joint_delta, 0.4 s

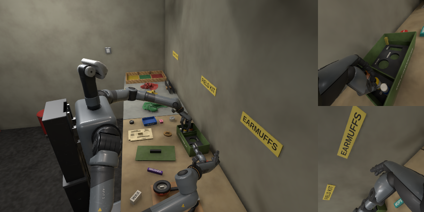R joints -28 48 21 117 -70 30 -129, 497 -319 1106, 51 86 4, 81 -46 -36, 96, tips 17 -13 122, 29 106 123, 6 107 125, -18 107 121. L joints 64 46 -69 68 98 -44 -12, 697 150 876, -13 -11 -99, -75 66 3, 9, tips 16 -29 124, 25 -63 125, 6 -45 63, -14 -43 57. Torso joints 676. Base. Camera 28 -810 1709, 36 80 -48, 91 -42 -1

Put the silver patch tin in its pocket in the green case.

R500501500501499499501500t500500500i500500500r500500500 L515559506566478490566527t500521500i502479500m500502509r500502507 B500500500
